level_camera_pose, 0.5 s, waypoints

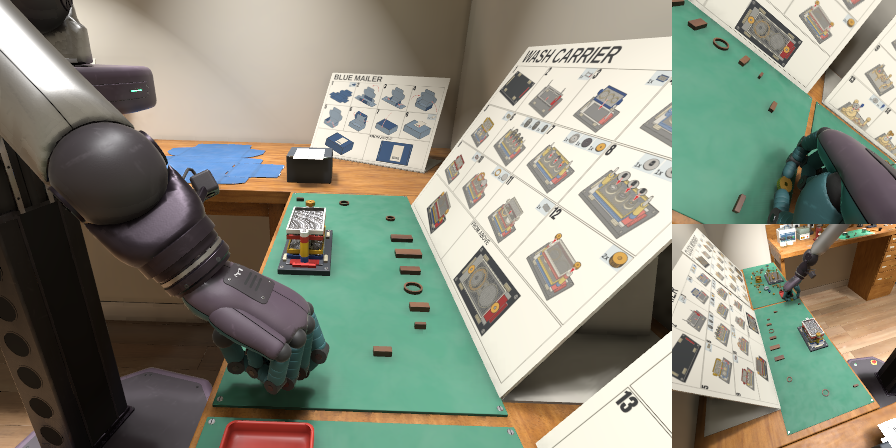R -53 291 287, 0 100 0, 100 0 -7, 5, tips 18 32 106, 19 60 108, 6 44 67, -10 42 60, -21 40 54. Base. Camera 1186, 1 39 92, 100 -3 0
R487573322500600500600500493005t500500500i500500500m500500500r500500500l500500500 B500500500

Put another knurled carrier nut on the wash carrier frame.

R487569325500600500600500493002t500502499i501497498m500500501l500500501
